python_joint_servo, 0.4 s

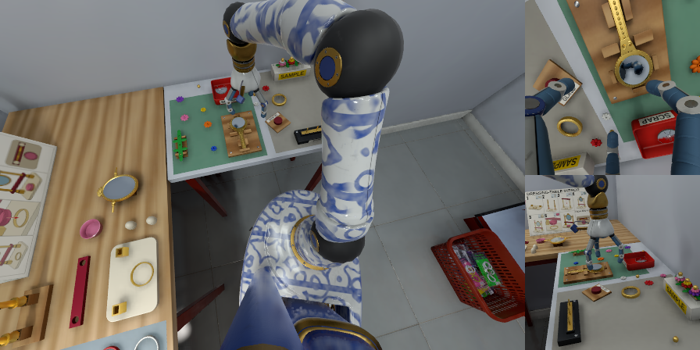R joints -20 28 19 88 -10 66 -20, 470 270 71, 0 -1 -100, 49 87 -1, 105, tips 0 -64 147, 51 29 147, -51 30 147. Torso joints 429. Camera -2 159 579, 39 5 -92, 13 -99 0
arm.servo_j([-0.350, 0.481, 0.330, 1.539, -0.174, 1.156, -0.346])
arm.gripper.move(0.105)
arm.move_thumb(0.000, -0.064, 0.147)
arm.move_index(0.051, 0.029, 0.147)
arm.move_middle(-0.051, 0.030, 0.147)
torso.move(0.429)

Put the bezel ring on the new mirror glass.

arm.servo_j([-0.151, 0.544, 0.472, 1.461, -0.267, 1.204, -1.199])
arm.gripper.move(0.091)
arm.move_thumb(0.000, -0.057, 0.147)
arm.move_index(0.047, 0.027, 0.147)
arm.move_middle(-0.045, 0.026, 0.147)
